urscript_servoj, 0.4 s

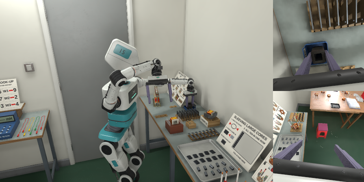R joints 153 24 -117 95 109 -113 114, 429 -257 466, 27 -58 -77, -91 -42 0, 128. L joints 70 52 -61 42 72 -89 -70, 534 562 50, 0 0 -100, -84 -55 0, 49. Torso joints 355. Base. Camera 728 -1478 1060, -33 86 -38, 94 33 -5
servoj([2.6694, 0.4269, -2.0431, 1.6593, 1.9056, -1.9665, 1.9966]) # right
rq_move(0) # right
servoj([1.2223, 0.9064, -1.0671, 0.7265, 1.2647, -1.5580, -1.2219]) # left
rq_move(158) # left
set_torso([0.355])
set_base([0.000, 0.000, 0.0000])

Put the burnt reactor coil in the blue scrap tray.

servoj([1.2211, 0.9045, -1.0671, 0.7235, 1.2639, -1.5560, -1.2231]) # left
rq_move(128) # left
set_base([0.000, 0.000, -0.0002])
